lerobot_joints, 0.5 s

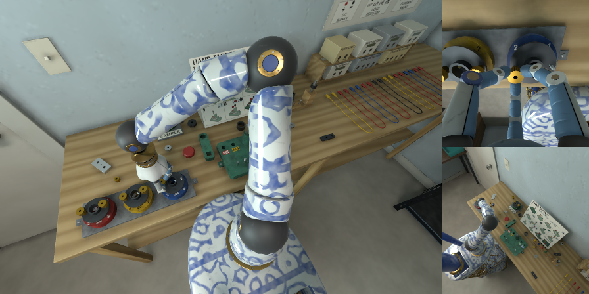R joints 29 38 84 127 -47 58 -155, 332 213 87, 1 0 -100, -54 -84 -1, 18, tips 0 -16 146, 15 8 147, -15 9 146. Torso joints 521. Base. Head -22 55. Camera 7 124 675, 53 -21 -82, -37 -93 0
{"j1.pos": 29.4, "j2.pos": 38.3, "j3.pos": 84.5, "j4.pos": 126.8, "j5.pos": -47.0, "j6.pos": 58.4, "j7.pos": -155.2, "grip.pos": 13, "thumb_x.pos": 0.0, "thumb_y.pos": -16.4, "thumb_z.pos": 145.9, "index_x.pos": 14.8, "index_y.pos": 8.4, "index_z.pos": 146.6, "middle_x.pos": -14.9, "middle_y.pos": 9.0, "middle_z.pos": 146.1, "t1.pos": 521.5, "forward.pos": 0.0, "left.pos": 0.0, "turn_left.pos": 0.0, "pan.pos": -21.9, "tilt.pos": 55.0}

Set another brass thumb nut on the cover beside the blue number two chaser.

{"j1.pos": 28.2, "j2.pos": 38.5, "j3.pos": 83.4, "j4.pos": 126.6, "j5.pos": -47.5, "j6.pos": 58.0, "j7.pos": -154.6, "grip.pos": 2, "thumb_x.pos": 0.0, "thumb_y.pos": 2.5, "thumb_z.pos": 135.6, "index_x.pos": -12.5, "index_y.pos": -6.6, "index_z.pos": 127.9, "middle_x.pos": 10.7, "middle_y.pos": -5.7, "middle_z.pos": 129.1, "t1.pos": 521.5, "forward.pos": 0.0, "left.pos": 0.0, "turn_left.pos": 0.0, "pan.pos": -21.9, "tilt.pos": 55.0}
